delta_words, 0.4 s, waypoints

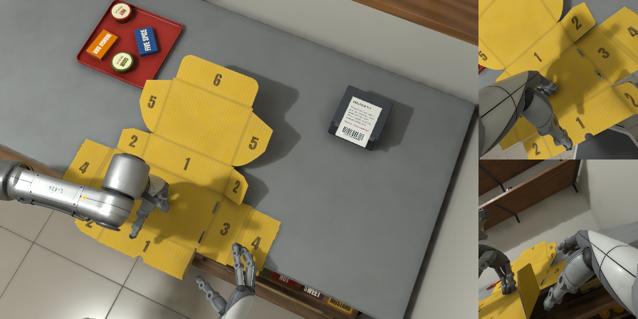R -58 1217 223, -43 24 87, 76 -43 49, 104, tips 9 -10 133, 25 113 135, 6 112 136, -11 113 131. L -216 1205 331, -22 85 -48, -34 -52 -78, 104, tips 9 10 133, 25 -113 135, 6 -111 135, -11 -113 131. Base. Camera 1253, -1 93 37, 100 1 0

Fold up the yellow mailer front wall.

R left 43 down 14 away 15 cw 1 tipleft 2 close 1t500500500i500499500m500499500r500500500 L left 2 down 12 near 1 tipnear 2 tipleft 1t500500500i500491497m502480497 B500500500
